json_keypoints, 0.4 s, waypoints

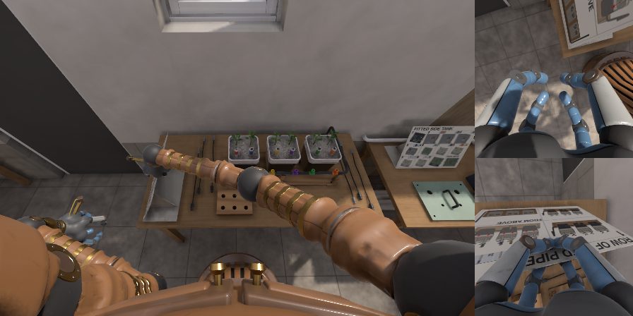R 608 409 228, 30 31 -90, 68 -73 -2, 3, tips 0 -10 177, 10 0 178, -1 13 177, -11 2 177. L 314 622 219, 25 -6 -97, 49 -85 18, 40, tips 0 30 179, 30 0 179, 0 -30 179, -30 0 179. Base. Head 0 57. Camera 104 3 1116, 54 0 -84, 0 -100 0
{"right": {"points": [571.3, 372.4, 336.7, 599.8, 417.7, 228.7, 615.3, 400.9, 228.2], "thumb": [0.0, -9.8, 176.7], "index": [9.6, 0.0, 177.7], "middle": [-1.4, 12.6, 176.5], "ring": [-10.9, 1.5, 177.3]}, "left": {"points": [283.4, 629.9, 335.1, 328.5, 596.7, 224.7, 299.0, 648.1, 213.7], "thumb": [0.0, 30.3, 178.8], "index": [30.1, 0.0, 178.9], "middle": [0.0, -29.5, 178.7], "ring": [-30.0, 0.1, 178.9]}, "base": [0.0, 0.0, 0.000], "head": [0.000, 0.999]}

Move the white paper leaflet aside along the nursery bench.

{"right": {"points": [572.7, 372.5, 331.9, 601.8, 415.6, 223.3, 615.4, 401.0, 223.0], "thumb": [0.5, 4.3, 167.5], "index": [-8.3, 0.0, 165.7], "middle": [1.6, -2.9, 167.1], "ring": [8.1, -1.4, 164.8]}, "left": {"points": [285.0, 625.2, 328.9, 328.2, 593.5, 217.3, 296.7, 644.5, 207.2], "thumb": [0.0, 30.6, 178.6], "index": [30.4, 0.0, 179.0], "middle": [0.0, -29.7, 179.0], "ring": [-30.4, 0.0, 179.0]}, "base": [0.1, 0.1, 0.000]}
